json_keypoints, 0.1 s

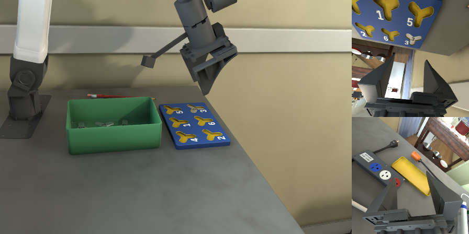R 288 -371 135, 78 45 -43, 62 -56 55, 75. L 453 328 78, 46 5 -89, -14 99 -1, 75. Camera 302 -379 389, 13 86 -49, 99 -10 8
{"right": {"points": [194.2, -425.4, 186.3, 258.5, -344.8, 108.8, 317.6, -397.9, 160.8]}, "left": {"points": [398.2, 321.1, 184.3, 446.7, 374.5, 77.3, 459.8, 280.5, 78.4]}}

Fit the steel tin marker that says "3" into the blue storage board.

{"left": {"points": [394.1, 320.6, 193.8, 442.1, 373.7, 86.5, 455.3, 280.2, 87.7]}}
